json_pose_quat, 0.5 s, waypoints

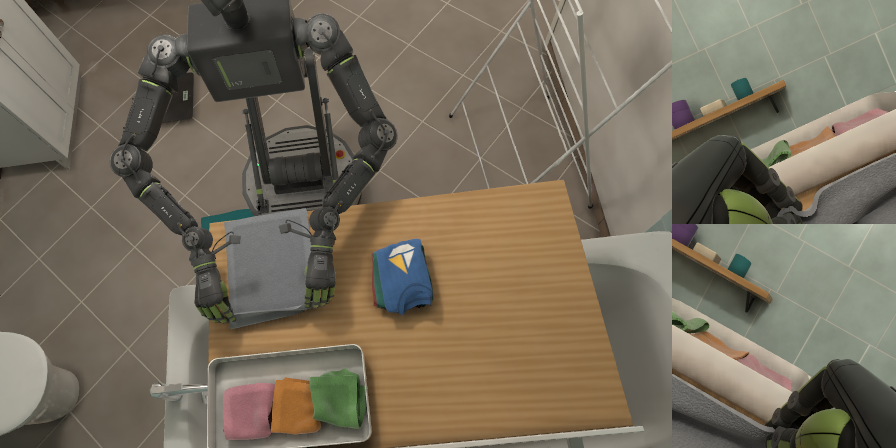R 748 -112 901, 58 22 -78, 80 3 61, 0, tips 17 44 125, 23 54 127, 5 49 127, -13 47 122, -27 49 109. L 733 105 900, 59 -27 -76, -80 -3 -60, 0, tips 15 -40 124, 21 -52 126, 3 -48 125, -12 -47 121, -28 -49 109. Base. Camera 1077 297 2248, -38 -7 -92, 8 99 -11
{"right": {"position": [0.748, -0.112, 0.901], "rotation": [0.151, 0.630, 0.702, 0.296], "gripper": 0.000, "thumb": [0.017, 0.044, 0.125], "index": [0.023, 0.054, 0.127], "middle": [0.005, 0.049, 0.127], "ring": [-0.013, 0.047, 0.122], "little": [-0.027, 0.049, 0.109]}, "left": {"position": [0.733, 0.105, 0.900], "rotation": [0.128, -0.644, 0.683, -0.321], "gripper": 0.000, "thumb": [0.015, -0.040, 0.124], "index": [0.021, -0.052, 0.126], "middle": [0.003, -0.048, 0.125], "ring": [-0.012, -0.047, 0.121], "little": [-0.028, -0.049, 0.109]}, "base": [0.000, 0.000, 0.000]}

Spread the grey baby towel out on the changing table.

{"right": {"position": [0.771, -0.112, 0.901], "rotation": [0.128, 0.639, 0.708, 0.272], "thumb": [0.021, 0.087, 0.101], "index": [0.018, 0.028, 0.114], "middle": [0.005, 0.037, 0.119], "ring": [-0.013, 0.048, 0.122]}, "left": {"position": [0.756, 0.104, 0.900], "rotation": [0.101, -0.655, 0.687, -0.297], "thumb": [0.020, -0.075, 0.103], "index": [0.019, -0.027, 0.113], "middle": [0.005, -0.038, 0.119], "little": [-0.027, -0.050, 0.109]}}
